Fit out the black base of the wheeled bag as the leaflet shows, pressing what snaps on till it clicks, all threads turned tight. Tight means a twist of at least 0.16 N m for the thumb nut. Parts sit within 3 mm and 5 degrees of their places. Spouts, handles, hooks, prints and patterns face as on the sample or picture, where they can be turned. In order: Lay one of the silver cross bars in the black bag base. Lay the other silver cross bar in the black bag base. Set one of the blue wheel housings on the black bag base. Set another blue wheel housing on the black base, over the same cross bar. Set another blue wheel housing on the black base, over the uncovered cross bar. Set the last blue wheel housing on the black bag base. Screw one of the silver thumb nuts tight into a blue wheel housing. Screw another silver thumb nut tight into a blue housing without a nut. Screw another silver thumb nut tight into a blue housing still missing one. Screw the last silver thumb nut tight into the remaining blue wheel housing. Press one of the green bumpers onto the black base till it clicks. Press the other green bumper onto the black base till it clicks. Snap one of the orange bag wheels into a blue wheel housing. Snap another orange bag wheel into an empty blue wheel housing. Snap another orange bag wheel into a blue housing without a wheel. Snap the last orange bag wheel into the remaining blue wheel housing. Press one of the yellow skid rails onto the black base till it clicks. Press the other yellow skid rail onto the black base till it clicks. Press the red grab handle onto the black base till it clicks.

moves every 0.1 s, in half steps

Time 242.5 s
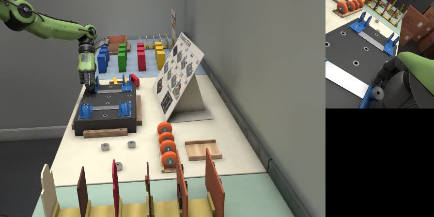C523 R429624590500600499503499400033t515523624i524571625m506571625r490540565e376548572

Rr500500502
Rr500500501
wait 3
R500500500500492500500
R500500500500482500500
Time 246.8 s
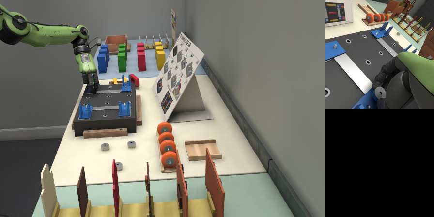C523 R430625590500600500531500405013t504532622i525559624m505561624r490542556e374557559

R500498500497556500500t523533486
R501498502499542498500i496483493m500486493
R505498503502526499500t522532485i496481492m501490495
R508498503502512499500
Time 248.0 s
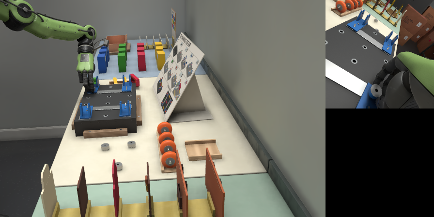C523 R428624590500600498503498400012t507533622i525566626m505555621r490543556e376548572

R513498502t500496500i500503499m500507501
Rt504492501i499506499m501514503r500498504
Rt506492502m501518504r500497506
Rt506495502i499502500m502516503r500498506
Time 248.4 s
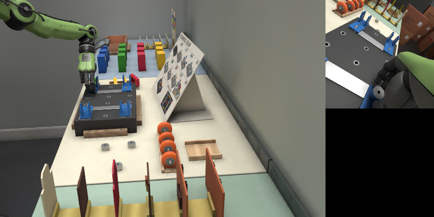C523 R430624590500600499503499400031t512525623i524572625m505571625r490540560e376548572

Ri500499500m501504501r500500506
Rt502499500m501498500
Rt501499500m500496500r500500503
hold
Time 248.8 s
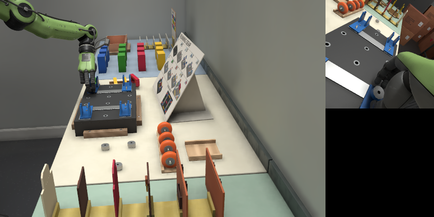C523 R430624590500600499503499400032t514524624i524571625m506571625r490540565e376548572

Rt501499501
hold
hold
hold
R500500500500492500500t501498500
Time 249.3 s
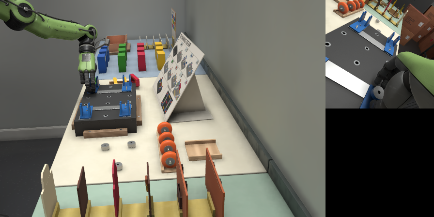C523 R430624590500600499504499400031t515525624i524571625m506571625r490540566e376548572

R500502500500482500500
R502502499501466502500t500497500
R502500499503452500500
R500500500503442500500t499496500
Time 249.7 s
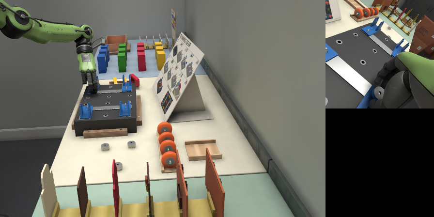C523 R430624590500600500527500404031t516525624i524571625m506571625r490540566e374555563

R498502501503438500500t498496501
R500502500501438502500
R501500502500440500500t499500500
R501500502500440500500t500502499
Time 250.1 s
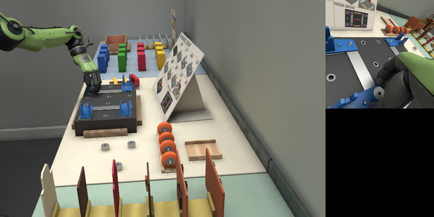C523 R430624590499600501567502425035t515521625i524571625m506571625r490540566e373561548

R498500501499440498500
R498500501499440496500t500501500
R498500501498442494500
R500500503498454494500
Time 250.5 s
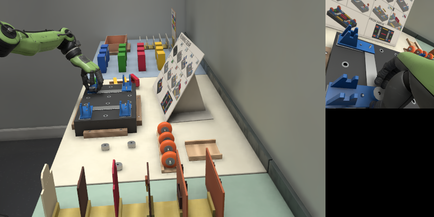C523 R430624590500600500590500457033t515523624i524571625m506571625r490540566e372562534

R500500503497468497500
R498502501499484498500
hold
hold
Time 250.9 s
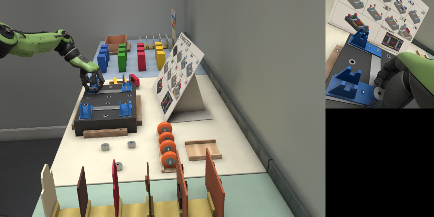C523 R430624590502600499597497476033t515523624i524571625m506571625r490540566e372561530

hold
R499498498t500505500i500496500m500495500
R499496498
Rt500505500i500496500m500495500
Rt500500499i500495500m500495500
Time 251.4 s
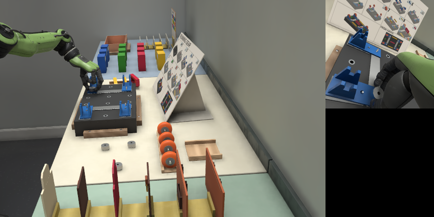C523 R430624590503600499597497476024t515526625i524566625m506565625r490540566e373561530

Rt500499500m500495500
Ri500495500m500495500
Ri500495500m500500499
R499500498i500495500m500501499
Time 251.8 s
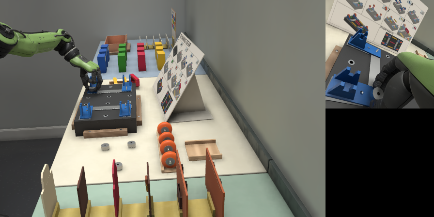C523 R430624590503600499597497475022t515525625i524561626m506563625r490540566e373561530

Rt500508498i499498499m500496498
Rt501519495i498493497m500490497r500500497
R499500498501510502500i498492497
R500500500503524503500t502521494i498490497m499490496r500500497
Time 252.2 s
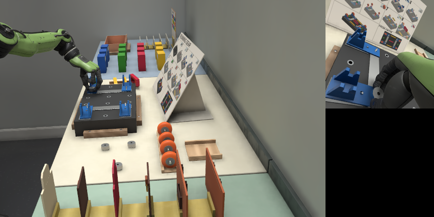C523 R430624590502600499596498471018t515527624i524560625m507561625r490540563e373561531

R500500500503540503500t502524492i498489496m499488495r500500497
R500500500504554505500t503526491i498489495r500500497
R500500500501560504500t504527490i498488495m499486494r500500497
R500498497501562504500t507530489i498487495m499484493r500501497
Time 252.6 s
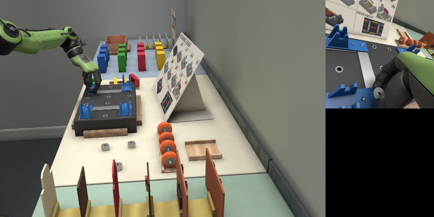C523 R430624590499600501577501436016t509529624i524558624m506561625r490540559e372562541

R499498498501562502500t510533487i497486495m499482492r500501497
R499498498500562500500t513535485m499480490
R499498498497562500500t516535485r500501498
R499498498497562500500t518535485i497487494
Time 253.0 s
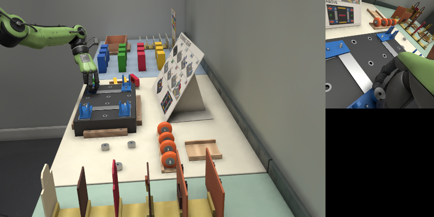C523 R430624589499600501541501409011t505531622i525559625m501555623r490542556e373559555

R500498500496560498500i496486494m506484492r500501499
R504498502499556498500t519533486i495481492m504490495r500501499
R505498503499542498500
R510496505502526499500t520532486i497480491m499488494
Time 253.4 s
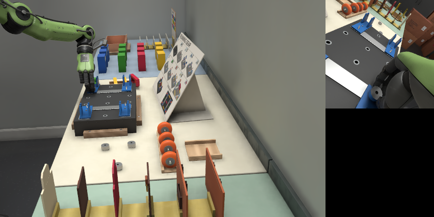C523 R428624589500600498507498400008t506534622i523561626m504553623r490543555e375551569

R508498503502512499500
R510496502502504499500t521530486i496478490m501491495
hold
Rt521529486i493477489
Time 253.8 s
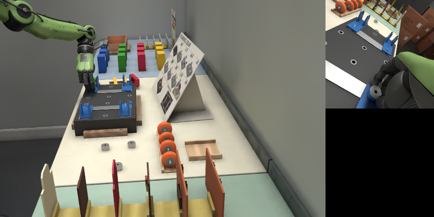C523 R428624589500600498503498400006t507535622i527560625m506552622r490543555e376549572

R514498504t515524490i493480491m500494496
Rt507509498i498492498m500498499
Rt499499500i502500500m500501500
Rt500498500i502501500m500502501
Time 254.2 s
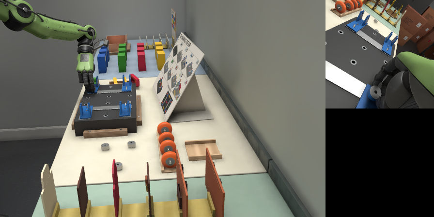C523 R428624589500600498503498400010t506533622i527562626m506553623r490543555e376548572

Rt501497500i501502499m500503500
Rt501497500i501503499m500504500
Rt505490501i500509499m500514501r500498504
Rt507490502i497508500m501517502r500497506
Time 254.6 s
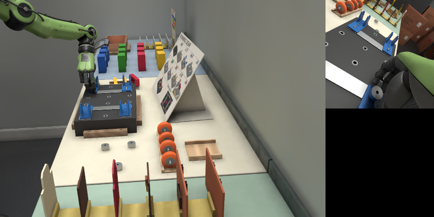C523 R429624589500600498503498400025t509526623i528569625m505564624r490541558e376548572

Rt506495501i497504500m501515501r500497507
Rt504499501m501504501r500499506
Ri499499500m500498500
Rr500501503
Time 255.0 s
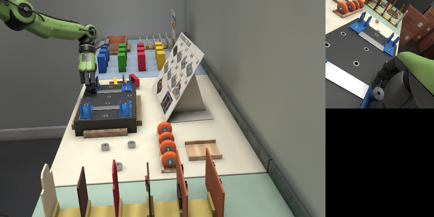C523 R430624589500600499503499400033t514523624i525570625m506571625r490540565e376548572

Ri499500500
hold
hold
R500500500500492500500
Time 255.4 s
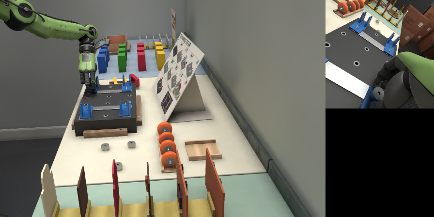C523 R430624590500600499504499400032t514523624i524570625m506570625r490540566e376548572

R500500500500482500500
R500500500502466499500
R499500498503452500500
R497500497503444500500
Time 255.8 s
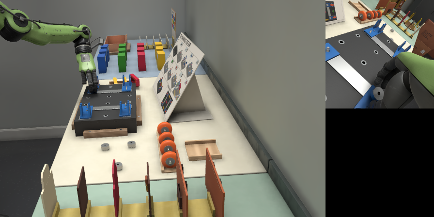C523 R430624589500600500532500405032t515523624i524570625m506570625r490540566e374555562

R499500498503440500500
R500500500501438502500
R501500502500438500500
R501500502500438500500
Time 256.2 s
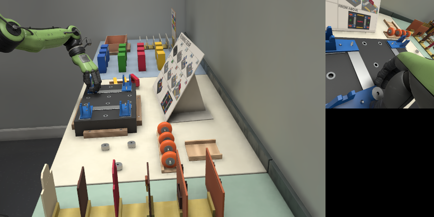C523 R430624589499600501567501425032t515523624i524570625m506570625r490540566e373561547

R500500503499440498500
R500500503497440497500
R498500501498442494500
R498500501499454496500
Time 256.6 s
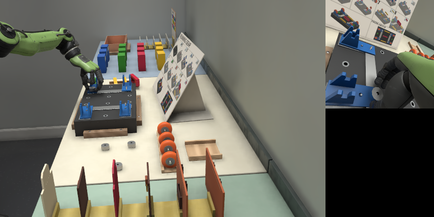C523 R430624589502600499594498466032t515523624i524570625m506570625r490540566e372561534

R498502501497468497500
R500500503499482498500
R498500501
hold
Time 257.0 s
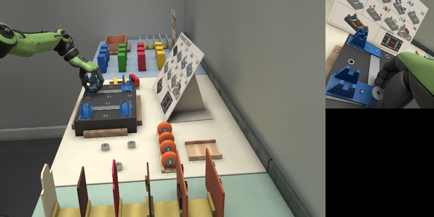C523 R430624589503600499597497476032t515523624i524570625m506570625r490540566e373561529

hold
R501500502t500504500i500497500m500497500
R500500503500502500500t500505500i500496500m500496500
Ri500496500m500496500
R500500500t500499500i500496500m500496500
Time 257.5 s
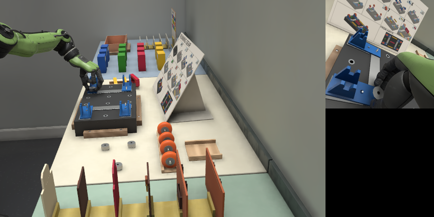C523 R430624590503600499597497476025t515527624i524567625m506567625r490540566e373561530

Ri500496500m500496500
Ri500496500m500496500
Ri500496500m500496500
Ri500496500m500496500
Rt501507499i499498499m500498499
R498500501500502500500t502521494i498492497m500492496r500500498
